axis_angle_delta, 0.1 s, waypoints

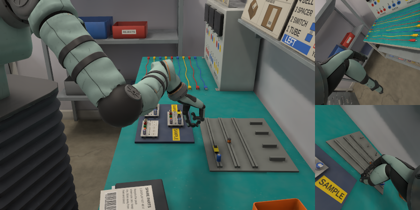R 297 -531 70, 0 0 -100, 35 -94 0, 5, tips 12 26 105, 13 50 105, 6 36 61. L 554 82 256, 0 0 -100, -100 0 0, 81, tips 13 10 103, 18 -89 104, 3 -89 105. Base. Camera -488 -741 511, 83 36 -42, 39 -92 -2

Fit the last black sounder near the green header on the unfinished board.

right position: 1.1 10.2 0.0; rotation: 0.29 -0.79 0.54 0.1; gripper: 0.2; thumb: 0.0 0.2 0.0; index: 0.0 -0.3 0.0; middle: 0.0 -0.1 0.0
left position: -0.1 0.0 -0.1; rotation: -0.86 -0.49 -0.13 0.1
